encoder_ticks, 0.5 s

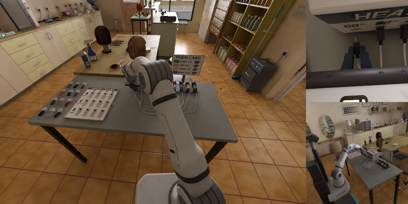R joints -25 45 74 -17 45 43, 732 262 54, 36 -6 -93, -13 -99 1, 13. Torso joints 353. Base. Camera 6 148 609, 72 -2 -69, -3 -100 0
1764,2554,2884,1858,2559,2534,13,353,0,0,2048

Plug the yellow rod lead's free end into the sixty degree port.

1771,2567,2857,1864,2573,2520,0,353,0,0,2048
